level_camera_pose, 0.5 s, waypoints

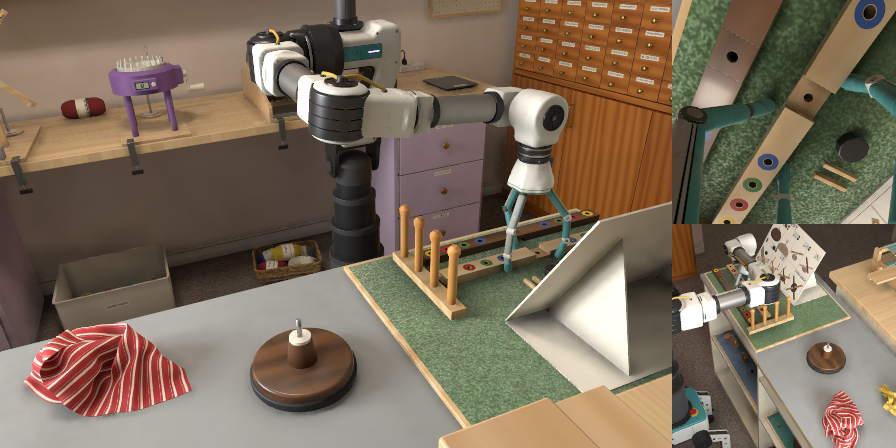R 354 566 936, 0 100 0, 36 0 -93, 93, tips 0 -18 201, 61 35 200, -61 35 200. Base. Camera 588, -3 46 89, 100 6 0
R589641484500600500536500407093t500500500i500500500m500500500 B500500500

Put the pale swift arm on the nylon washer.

R589641484500600500535500406065t500521495i492489500m507491500 B500499500
